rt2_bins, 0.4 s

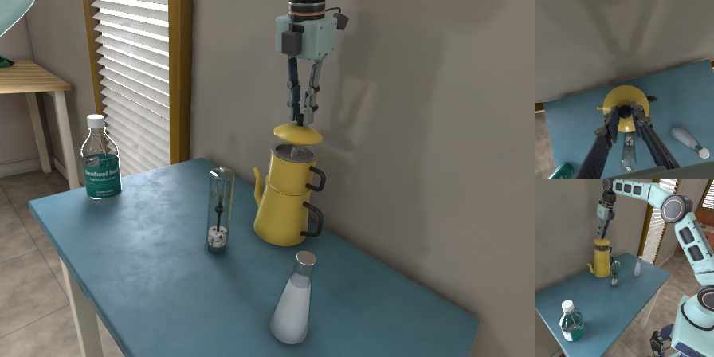R 687 -121 310, 24 -4 -97, -17 -99 0, 24. Base. Camera 97 -380 468, 79 42 -45, 53 -84 14

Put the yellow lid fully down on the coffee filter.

0 128 128 107 128 128 128 252 128 128 128
